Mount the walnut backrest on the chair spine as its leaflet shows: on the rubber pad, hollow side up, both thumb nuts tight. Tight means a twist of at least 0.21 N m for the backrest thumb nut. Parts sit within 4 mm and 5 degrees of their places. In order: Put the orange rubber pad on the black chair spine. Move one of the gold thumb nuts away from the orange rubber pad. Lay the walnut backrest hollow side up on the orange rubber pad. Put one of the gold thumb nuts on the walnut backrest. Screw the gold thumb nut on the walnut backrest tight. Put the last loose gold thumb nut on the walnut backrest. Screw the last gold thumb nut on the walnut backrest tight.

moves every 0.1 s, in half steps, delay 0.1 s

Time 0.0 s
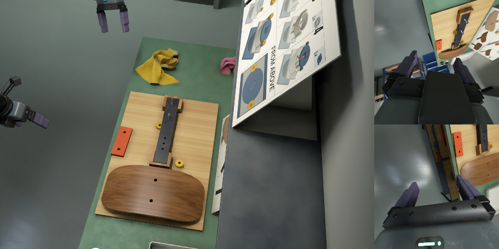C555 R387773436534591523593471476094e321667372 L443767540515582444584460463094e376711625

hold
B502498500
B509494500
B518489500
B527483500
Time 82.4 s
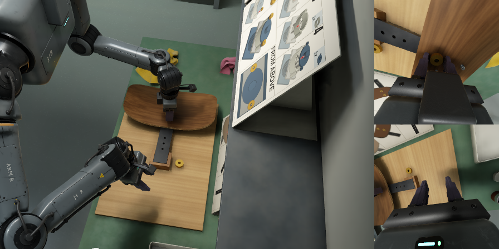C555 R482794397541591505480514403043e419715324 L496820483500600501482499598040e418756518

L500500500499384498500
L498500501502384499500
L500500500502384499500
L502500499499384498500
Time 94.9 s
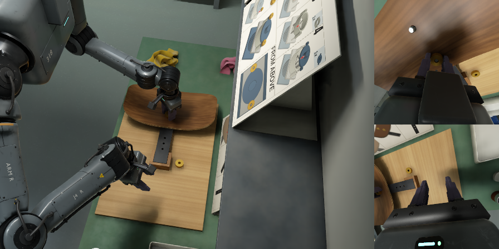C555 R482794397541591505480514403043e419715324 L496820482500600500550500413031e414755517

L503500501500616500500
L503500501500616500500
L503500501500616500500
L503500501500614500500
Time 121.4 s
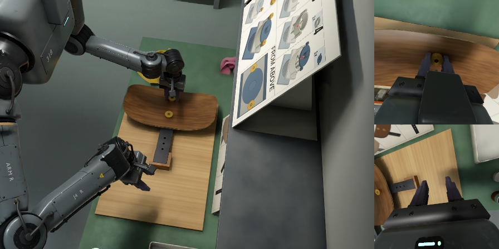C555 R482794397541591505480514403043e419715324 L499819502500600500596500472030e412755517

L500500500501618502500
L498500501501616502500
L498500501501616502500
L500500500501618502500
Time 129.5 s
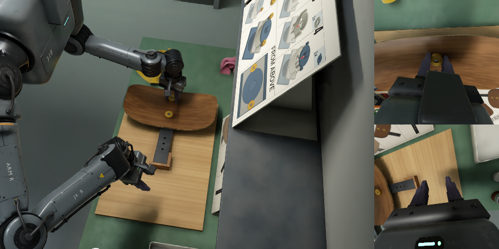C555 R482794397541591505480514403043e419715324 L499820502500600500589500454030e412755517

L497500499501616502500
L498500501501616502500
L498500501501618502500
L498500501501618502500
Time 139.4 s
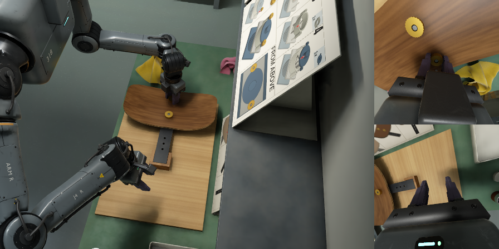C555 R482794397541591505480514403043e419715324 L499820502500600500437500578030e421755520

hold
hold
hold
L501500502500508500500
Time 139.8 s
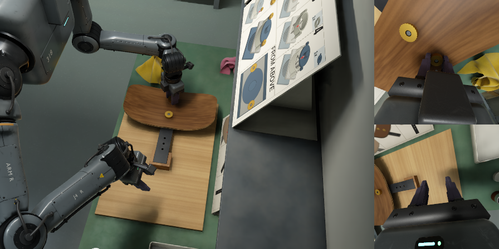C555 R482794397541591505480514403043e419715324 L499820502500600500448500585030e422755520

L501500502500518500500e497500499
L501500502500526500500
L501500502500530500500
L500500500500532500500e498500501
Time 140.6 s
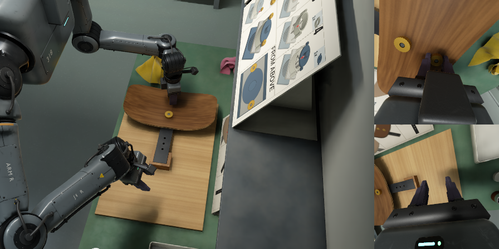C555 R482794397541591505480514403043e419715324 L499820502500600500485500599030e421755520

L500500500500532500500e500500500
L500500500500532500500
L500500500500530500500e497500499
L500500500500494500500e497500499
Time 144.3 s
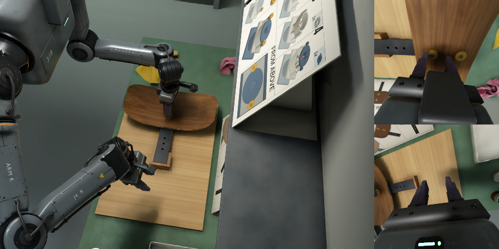C555 R482794397541591505480514403043e419715324 L496815484500600501528499596045e420755510

L498524494
L497518499
L500512500
hold
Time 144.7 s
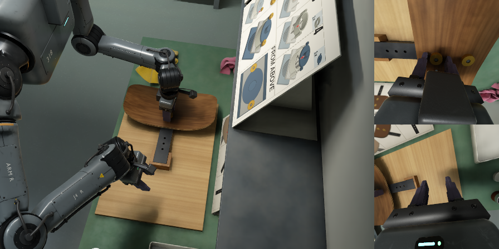C555 R482794397541591505480514403043e419715324 L496820483500600501528499596045e423755517

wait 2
L500500500500500500460
L500500500500500500460
L500500500500500500460
hold
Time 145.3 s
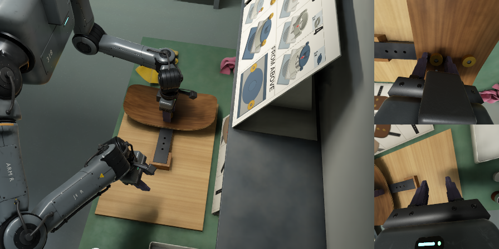C555 R482794397541591505480514403043e419715324 L496820482500600500528500596045e423755518

hold
L501500502500500500469
hold
hold
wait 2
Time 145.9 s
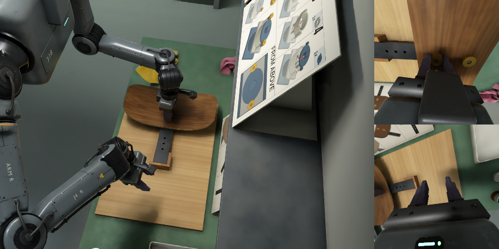C555 R482794397541591505480514403043e419715324 L496820482500600500528500596030e423755518

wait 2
L501500502500508500500
L501500502500518500500
L501500502500524500500
L501500502500524500500
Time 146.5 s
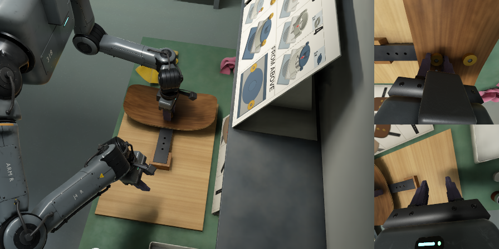C555 R482794397541591505480514403043e419715324 L496820482500600500535500594030e424755518

L501500502500522500500
L501500502500518500500
L501500502502512499500
hold
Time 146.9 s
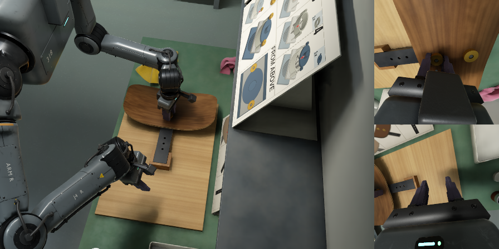C555 R482794397541591505480514403043e419715324 L496820482500600500546500589030e425755519

hold
L499500503500504500519
hold
hold
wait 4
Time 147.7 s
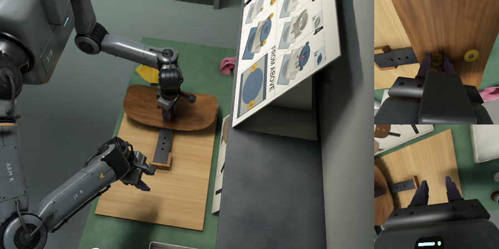C555 R482794397541591505480514403043e419715324 L496820482500600500548500588033e425755519

hold
L499498498
L499492498499498498500
L500482500500492496500
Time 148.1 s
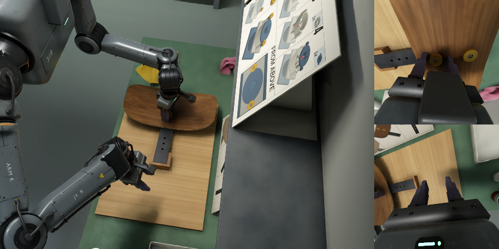C555 R482794397541591505480514403043e419715324 L496820483500600500548500588049e425755518

L499468503499484492500
L499452503497476486500
L495440504493466481500
L493434509492460480500
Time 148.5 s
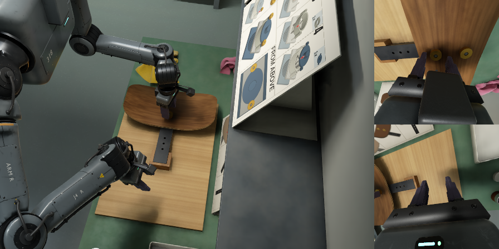C555 R482794397541591505480514403043e419715324 L496813483507600499538498593049e419755517

L486432514491458478500
L483434517488458477500
L480442519487462479500
L481450516489470483500
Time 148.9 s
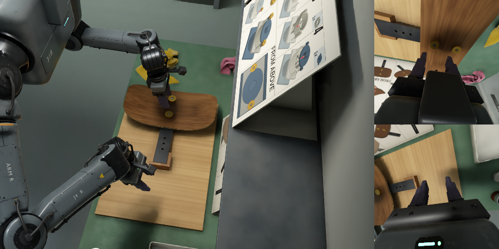C555 R482794397541591505480514403043e419715324 L493798486524597497507502600049e407754524

L485464510492480490500
L490478506496490495500
L494492502497496497500
L499498503
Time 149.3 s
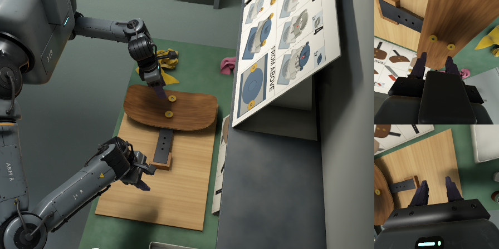C555 R482794397541591505480514403043e419715324 L490790488534594495491508599049e401751534

hold
hold
hold
hold
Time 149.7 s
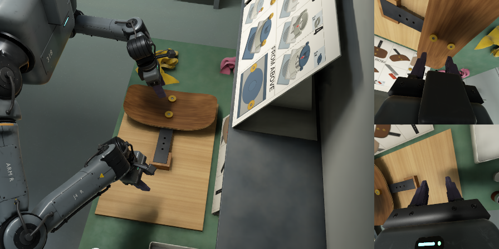C555 R482794397541591505480514403043e419715324 L489790488534594495491509599049e401751535

hold
hold
hold
hold
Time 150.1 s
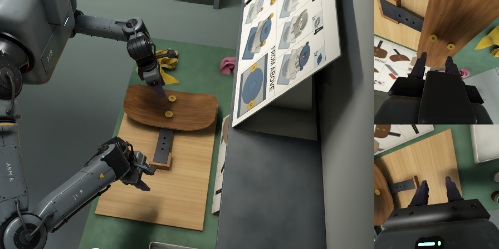C555 R482794397541591505480514403043e419715324 L490790488534594495491509599049e401751535

hold
hold
hold
hold
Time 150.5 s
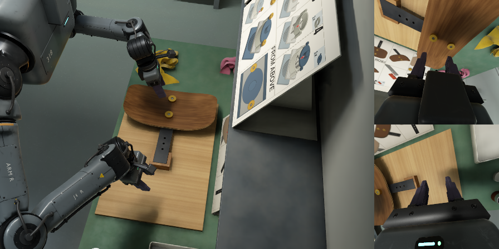C555 R482794397541591505480514403043e419715324 L490790488534594495491509599049e401751535

done
